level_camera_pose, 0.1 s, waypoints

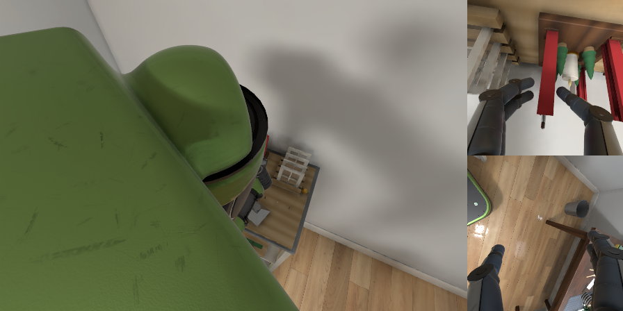R 405 887 -249, 43 90 2, 90 -43 3, 126, tips 0 -75 146, 12 74 147, -12 74 147. L 109 847 582, 34 64 69, -91 3 41, 35, tips 0 27 145, 12 -25 146, -12 -25 146. Base. Head 68 55. Camera 998, 0 81 58, 100 0 0
R601722188543590502590457503126t500500500i500500500m500500500 L527712395534564569409503541035t500500500i500500500m500500500 B500500500 E500500

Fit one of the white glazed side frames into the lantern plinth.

L527700395538568563413502550035t500499500i500501500 E499500
